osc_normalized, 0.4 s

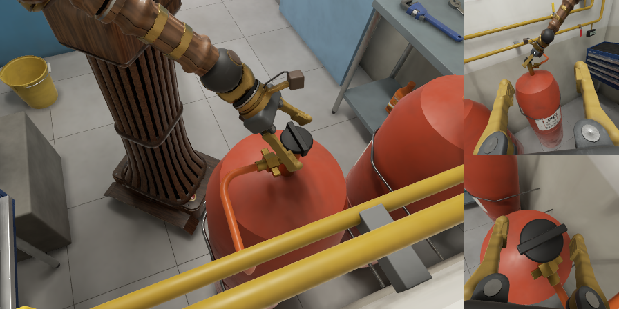R 641 -281 1243, 76 9 -64, 12 -99 0, 100. L 380 83 1389, 34 -94 -7, -93 -35 7, 100. Camera 653 -667 1756, -19 50 -84, 92 40 3

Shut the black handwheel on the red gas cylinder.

[-0.007, 0.007, -0.001, -0.003, -0.012, 0.833, -1.00, 0.000, 0.000, 0.000, 0.000, 0.000, 0.000, -1.00]
